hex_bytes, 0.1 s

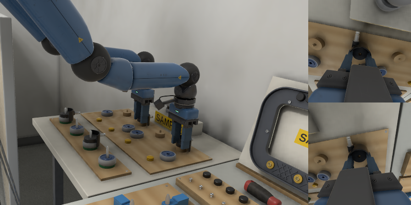R 113 387 942, 0 100 0, 53 0 -85, 41. L -25 387 1163, 0 100 0, 53 0 -85, 40. Base. Camera 417, 2 27 96, 100 -7 0

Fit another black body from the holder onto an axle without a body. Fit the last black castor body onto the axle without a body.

7F77FB79C800800800FC47FB80B79E800800800AC0800800800
